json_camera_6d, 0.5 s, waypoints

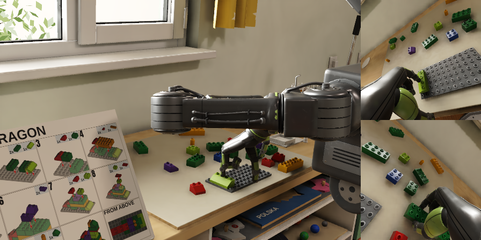R 245 107 1554, -5 96 28, -72 -23 65, 14, tips 15 27 124, 15 68 125, 6 45 63, -10 43 56, -22 42 51. L 159 150 1296, 4 97 24, 87 9 -49, 53, tips 15 -1 125, 17 -94 126, 6 -44 74, -10 -40 66, -21 -39 60. Base. Camera 558, 6 -96 -28
{"right": {"position": [0.245, 0.107, 1.554], "rotation": [-0.689, 0.175, -0.704, -0.723, -0.228, 0.652], "gripper": 0.014, "thumb": [0.015, 0.027, 0.124], "index": [0.015, 0.068, 0.125], "middle": [0.006, 0.045, 0.063], "ring": [-0.010, 0.043, 0.056], "little": [-0.022, 0.042, 0.051]}, "left": {"position": [0.159, 0.150, 1.296], "rotation": [0.492, -0.229, 0.840, 0.870, 0.088, -0.486], "gripper": 0.053, "thumb": [0.015, -0.001, 0.125], "index": [0.017, -0.094, 0.126], "middle": [0.006, -0.044, 0.074], "ring": [-0.010, -0.040, 0.066], "little": [-0.021, -0.039, 0.060]}, "base": [0.000, 0.000, 0.000]}

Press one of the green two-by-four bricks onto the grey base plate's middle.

{"right": {"position": [0.237, 0.089, 1.524], "rotation": [-0.508, 0.222, -0.832, -0.860, -0.187, 0.475], "gripper": 0.001, "thumb": [0.017, 0.044, 0.119], "index": [0.017, 0.052, 0.121], "middle": [0.006, 0.045, 0.063], "ring": [-0.011, 0.043, 0.056], "little": [-0.022, 0.042, 0.051]}, "left": {"position": [0.141, 0.115, 1.299], "rotation": [0.622, -0.209, 0.754, 0.782, 0.123, -0.611], "gripper": 0.053, "thumb": [0.015, -0.002, 0.125], "index": [0.017, -0.094, 0.126], "middle": [0.006, -0.044, 0.074], "ring": [-0.010, -0.040, 0.066], "little": [-0.022, -0.040, 0.059]}, "base": [0.000, 0.000, 0.001]}
